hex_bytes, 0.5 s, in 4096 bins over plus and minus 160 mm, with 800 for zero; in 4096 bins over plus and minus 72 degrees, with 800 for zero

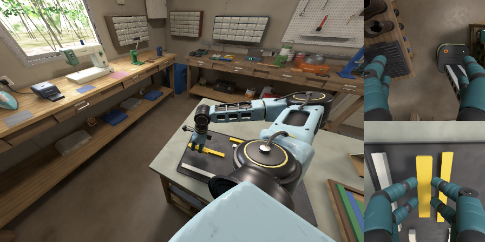R 87 532 381, 0 100 0, 38 0 92, 16, tips 19 -16 130, 19 16 131, -19 16 130, -19 -16 130. L -529 310 -154, 0 100 0, 68 0 73, 112, tips 19 66 131, 19 -66 131, -19 -66 131, -19 66 131. Base. Head -47 42. Camera 614, 0 67 74, 100 0 0

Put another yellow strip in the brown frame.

7F97FD7FD800800800FC88008008008008008008008008008008008007F57FE7FB8008008000008008008008008008008008008008008008004DA6E2703800800
